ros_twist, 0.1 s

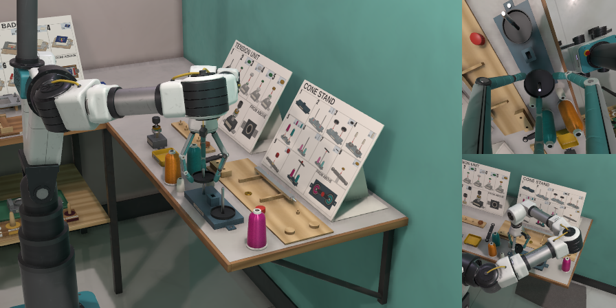R 454 -125 77, 0 0 -100, -65 76 0, 65, tips 0 -38 199, 34 20 199, -33 19 199. Base. Camera -213 -1968 1037, 34 84 -41, 93 -38 0

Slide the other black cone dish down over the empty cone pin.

twist: {linear: {x: -0.002, y: -0.003, z: -0.113}, angular: {x: 0.00, y: 0.00, z: 0.00}}
gripper: {position: 0.050}
thumb: {thumb_x: 0.000, thumb_y: 0.000, thumb_z: 0.000}
index: {index_x: 0.000, index_y: 0.000, index_z: 0.000}
middle: {middle_x: 0.000, middle_y: 0.000, middle_z: 0.000}
cmd_vel: {linear: {x: 0.000, y: 0.000}, angular: {z: 0.00}}
